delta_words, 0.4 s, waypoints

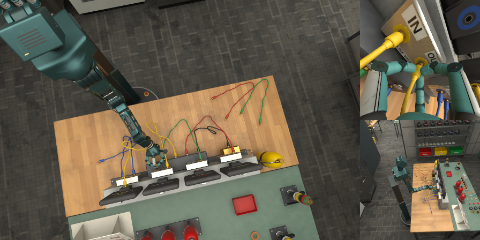R -154 1324 -119, 12 40 -91, -81 -49 -32, 13, tips 0 -18 136, 8 5 133, -14 8 135. Base. Camera 1482, 0 99 14, 100 0 0

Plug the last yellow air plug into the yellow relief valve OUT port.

R down 1 away 7 tipnear 2 ccw 2 tipright 1 open 8t500494500i506503500m495503500 B500500500
